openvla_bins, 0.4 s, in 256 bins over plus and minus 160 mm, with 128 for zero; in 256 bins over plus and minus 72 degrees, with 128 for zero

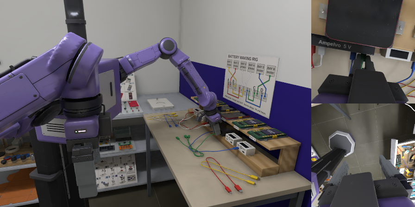R -125 132 390, 1 95 30, 21 29 -93, 94. L 340 158 1120, 34 87 36, 24 30 -93, 16. Base. Camera 556, -1 -95 -30

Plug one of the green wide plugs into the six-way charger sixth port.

128 128 128 128 128 128 255 128 128 128 128 128 128 83 128 128 128
